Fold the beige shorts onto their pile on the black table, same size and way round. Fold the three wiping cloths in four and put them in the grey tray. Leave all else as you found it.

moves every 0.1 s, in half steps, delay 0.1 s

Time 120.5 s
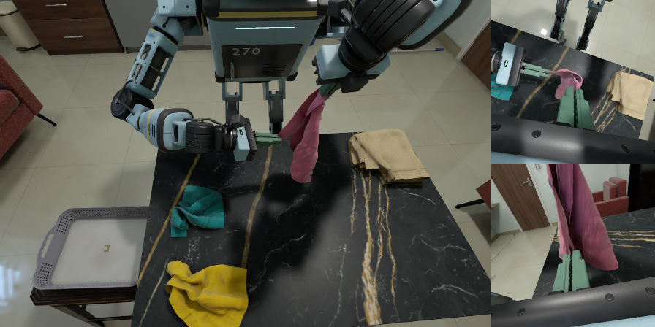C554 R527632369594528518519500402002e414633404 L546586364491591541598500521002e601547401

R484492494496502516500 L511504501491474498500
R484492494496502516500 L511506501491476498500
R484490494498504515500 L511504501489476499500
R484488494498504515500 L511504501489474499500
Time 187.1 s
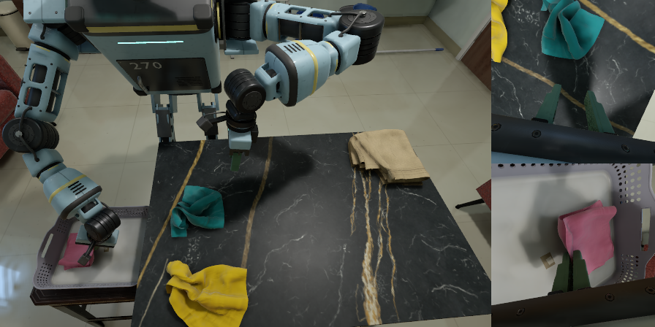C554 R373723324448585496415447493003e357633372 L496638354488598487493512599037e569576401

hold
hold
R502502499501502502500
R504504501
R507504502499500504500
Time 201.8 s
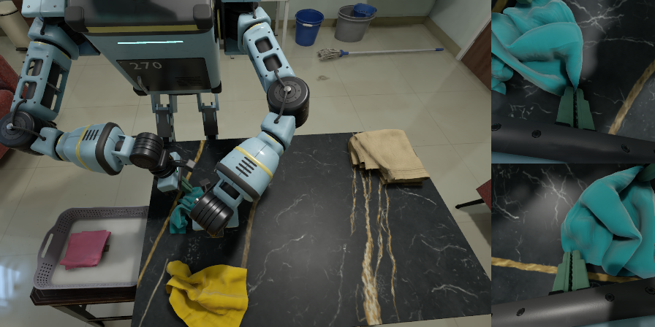C554 R459675355531595502508500400002e366620363 L484674328497595531599500511003e530599371

R488454503 L505454503500486500500
R488450501 L503450503500484500500
R485452500501502502500 L504452505500480500500
R483454499 L501454504498476499500
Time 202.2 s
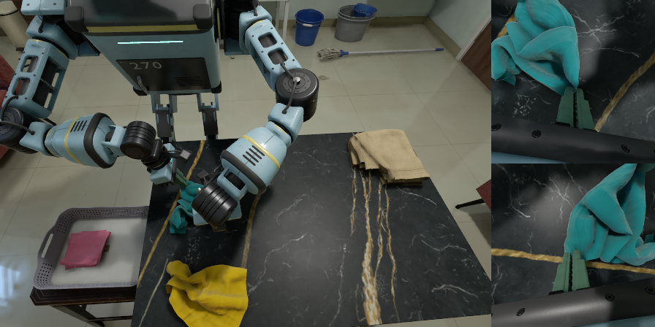C554 R457665355531595502507500400002e363615362 L485664328494595530598500521003e535594372

R483456499501500502500 L504456505498474499500
R483458499 L502456508500474500500
R482458497501500502500 L501458510500472500500
R480460495499500504500 L501460510498472499500
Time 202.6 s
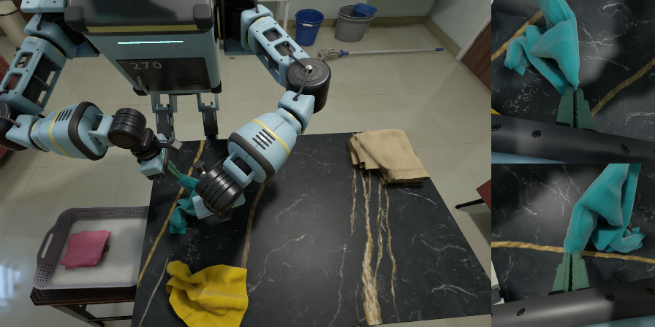C554 R453656355530595502507500400002e360610361 L486654330489596527592499540003e541589375

R479460494 L501460512498474499500
R477460494 L502460514500474500500e523472514
R477462494501500502500 L502462514500472500500
R479462494 L501462512498472499500
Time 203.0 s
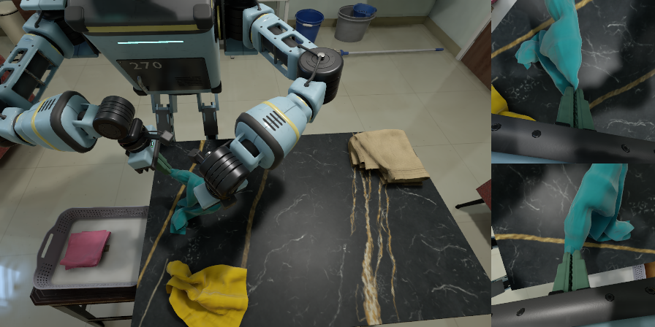C554 R449647353528596502507500400002e357605360 L486646333485596523582499557003e546583378

R480464495501498502500 L500464513498474499500
R479464494499498504500 L498464513498474499500
R479464494 L500464513500472500500
R481464493 L500464513500472500500
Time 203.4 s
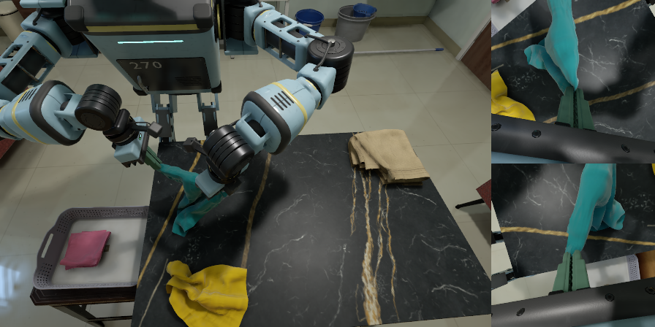C554 R444639352526597502507500400002e354600360 L486638335481597518569500573003e551579381

R482466495501500502500 L498466513499472498500
R481466493 L495466512499474498500
R481466493501500502500 L495466512499474498500
R481466493 L496466514499472498500
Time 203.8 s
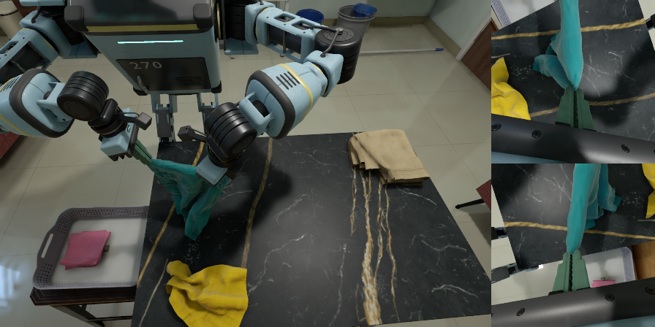C554 R440631350525597502507500400002e352596360 L485630338479597514552499585003e553575384

R483466492501500502500 L496466514499472498500
R483468490499500504500 L496466514499474498500e508472514
R481468491 L494468514499474498500
R481468491 L494468514499472498500
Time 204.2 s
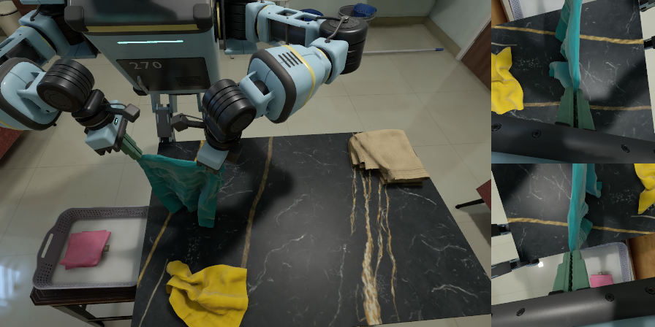C554 R437624349523597501507500400002e351592360 L484623341478597509534499594003e555570387

R481468491501500502500e490474503 L494468514499472498500
R481470491501500504500 L494470514499472498500
R481472491 L494470514499474498500
R481472491 L494470514499474498500
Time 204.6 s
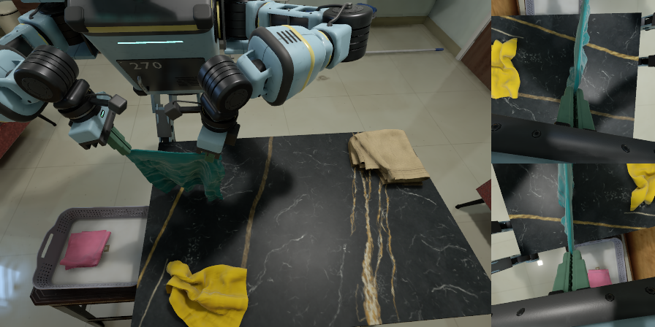C554 R433617347523597502507500400002e349588361 L482617345478597504514499599003e556566389

R481474491499500504500 L494474514499474498500
R483478490 L495478512499478498500
R485482492 L498482509501482498500
R488490493 L500488506501488498500
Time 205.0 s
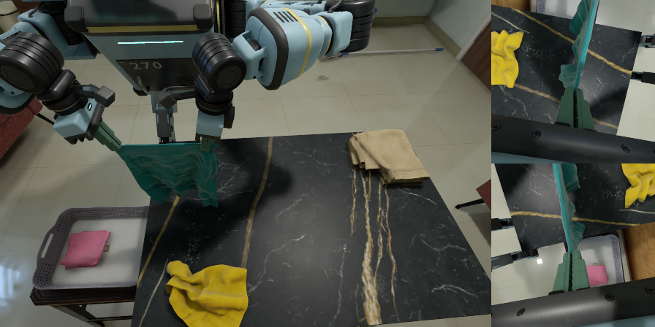C554 R430612345522598501507500400002e348585361 L480611347478598499497500600003e556563390

R490494495 L501492504499494498500
L504496501499498498500
hold
hold
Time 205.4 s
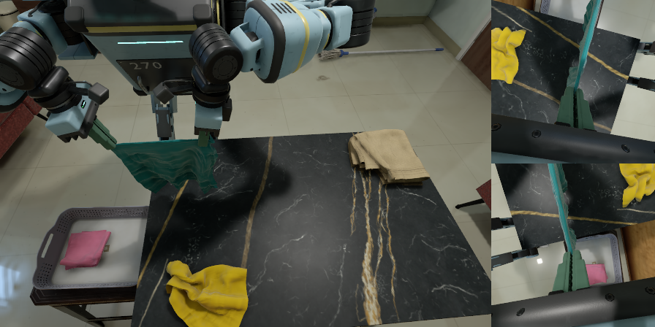C554 R430610344522598502507500400002e348584361 L479610348478598499492500600003e556562391

hold
hold
hold
hold
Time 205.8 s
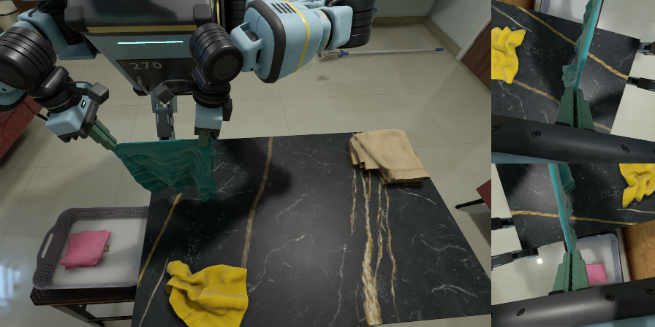C554 R430610344522598502507500400002e348584361 L479610348478598499492500600003e556562391

hold
hold
hold
hold
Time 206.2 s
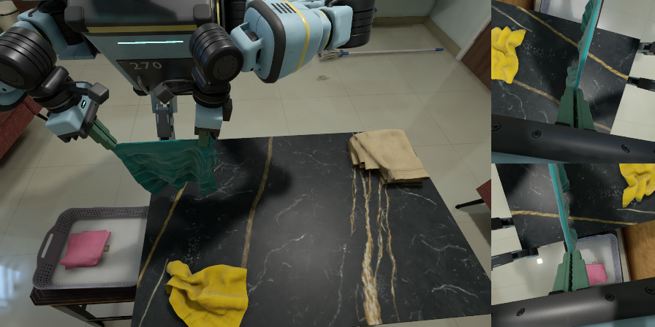C554 R430610344522598502507500400002e348584361 L479610348478598499492500600003e556562391

hold
hold
hold
hold
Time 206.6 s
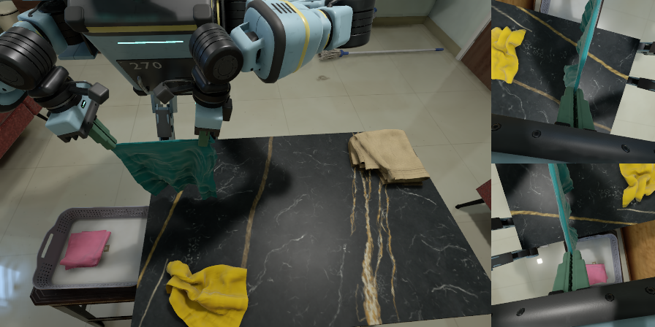C554 R430610344522598502507500400002e348584361 L479610348478598499492500600003e556562391

hold
hold
hold
hold
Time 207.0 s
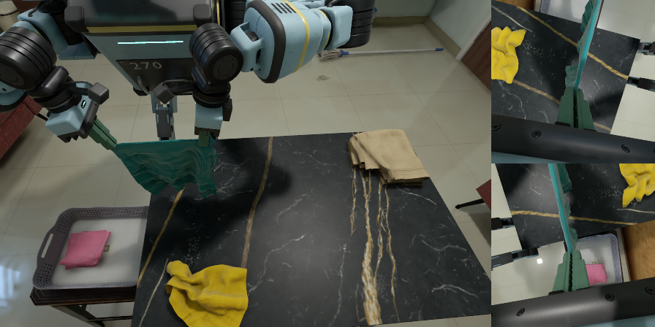C554 R430610344522598502507500400002e348584361 L479610348478598499492500600003e556562391

hold
hold
hold
hold
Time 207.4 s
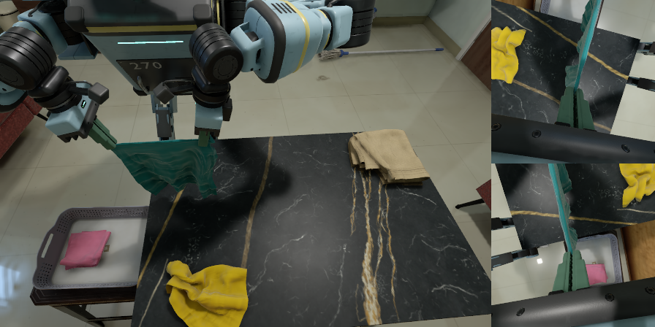C554 R430610344522598502507500400002e348584361 L479610348478598499492500600003e556562391

hold
hold
hold
hold
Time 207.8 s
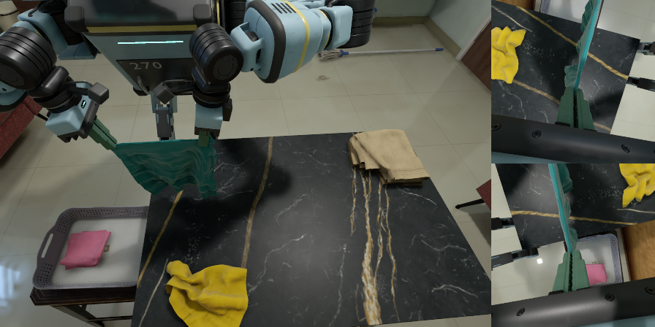C554 R430610344522598502507500400002e348584361 L479610348478598499492500600003e556562391

hold
hold
hold
hold
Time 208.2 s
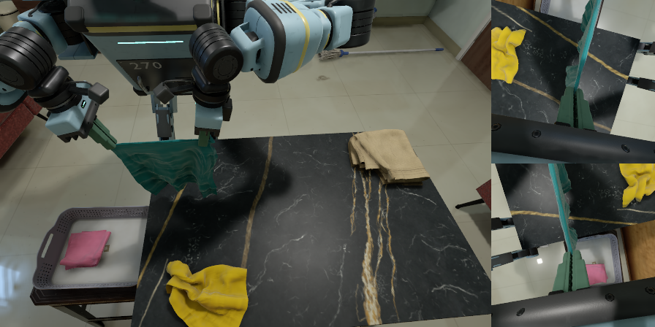C554 R430610344522598502507500400002e348584361 L479610348478598499492500600003e556562391

hold
hold
hold
hold
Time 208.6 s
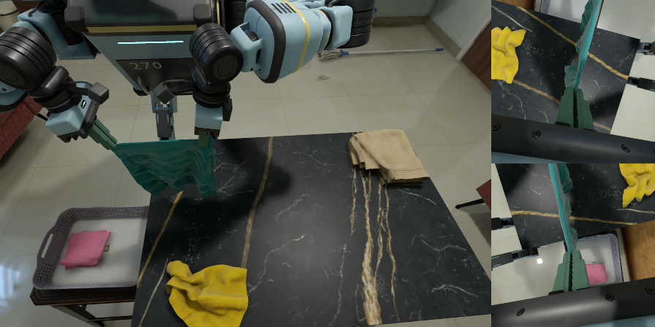C554 R430610344522598502507500400002e348584361 L479610348478598499492500600003e556562391

hold
hold
hold
hold
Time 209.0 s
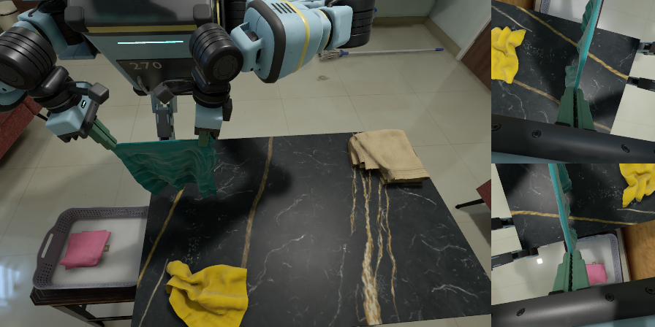C554 R430610344522598502507500400002e348584361 L479610348478598499492500600003e556562391

hold
L506502498
R496502499
R498502501 L503502497
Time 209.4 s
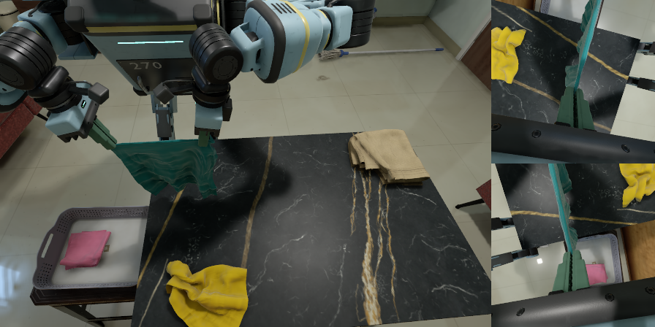C554 R430610344522598502507500400002e348584361 L479610348478598499492500600003e556562391

R500502500 L501504498
R500502500 L501504498
L501502498500500500500
hold
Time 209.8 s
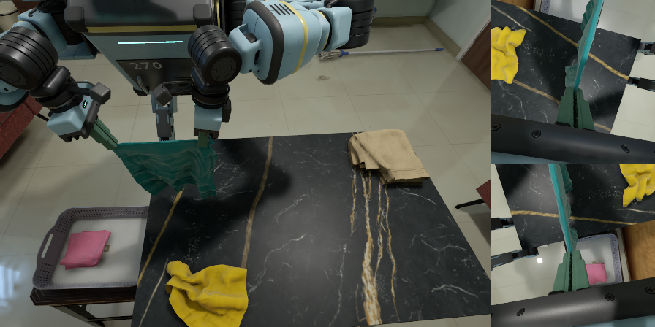C554 R430610344521598502507500400002e348584361 L479610348478598499492500600003e556562390

hold
hold
hold
hold
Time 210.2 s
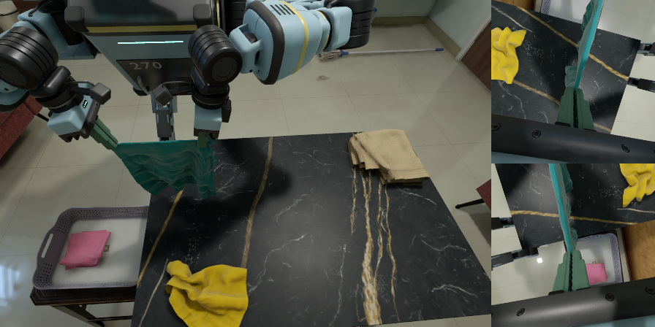C554 R430610344521598502507500400002e348584361 L479610348478598499492500600003e556562390

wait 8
R500500500 L502502499
R502500499
R504500499500500500500 L499502498
R504502499 L498502499498502501500
hold
R502500501 L498500501
